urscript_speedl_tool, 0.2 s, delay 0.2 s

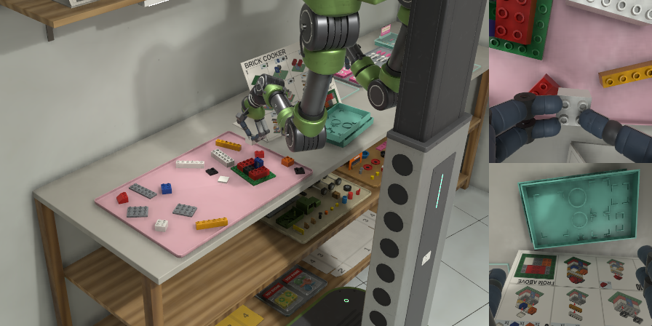R 352 1037 2297, 0 100 0, -61 0 -79, 126, tips 0 -75 146, 12 74 147, -12 74 147. L 42 1189 2074, -1 100 1, -72 -2 69, 15, tips 0 16 129, 12 -15 130, -12 -15 131. Base. Camera 2034, 1 53 85, 100 -1 0

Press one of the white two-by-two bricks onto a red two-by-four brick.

speedl(in_tool([0.000, 0.000, 0.000, 0.00, 0.00, 0.00]), a=5) # right
rq_move(0) # right
set_thumb([0.000, 0.000, 0.000]) # right
set_index([0.000, 0.000, 0.000]) # right
set_middle([0.000, 0.000, 0.000]) # right
speedl(in_tool([0.112, -0.220, -0.028, -0.01, 0.04, 0.24]), a=5) # left
rq_move(255) # left
set_thumb([0.000, 0.000, 0.000]) # left
set_index([0.000, 0.000, 0.000]) # left
set_middle([0.000, 0.000, 0.000]) # left
set_base([0.000, 0.000, 0.00])
